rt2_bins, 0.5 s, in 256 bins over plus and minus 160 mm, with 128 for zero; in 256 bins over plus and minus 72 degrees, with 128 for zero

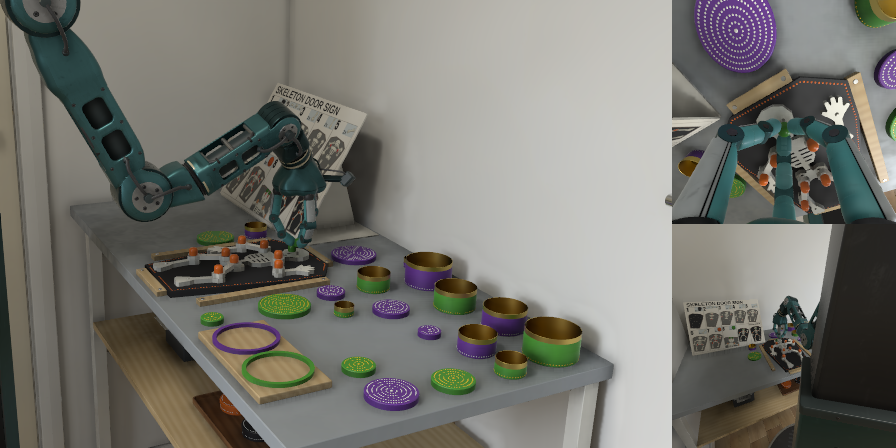R 444 263 53, 1 0 -100, -42 -91 0, 10, tips 0 -13 152, 12 7 152, -11 7 151. Base. Camera 658 -1321 593, -9 95 -30, 99 10 4

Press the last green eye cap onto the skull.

0 127 128 124 128 128 128 255 128 128 128 128 128 128 128 128 128 128 128 128
